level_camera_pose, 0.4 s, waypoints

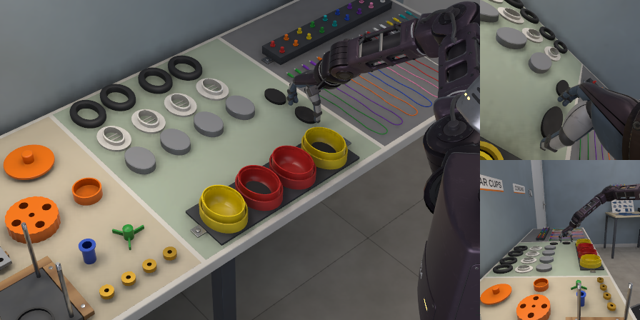R 134 1037 1312, 0 100 0, -60 0 80, 68, tips 13 -1 104, 20 79 106, 5 79 106, -9 34 55, -18 33 50. Base. Camera 1061, -1 67 74, 100 1 0
R533759578500600500440500580068t500500500i500500500m500500500r500500500l500500500 B500500500

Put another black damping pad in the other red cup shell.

R533762578500600500440500580053t500509500i500493500m500492500
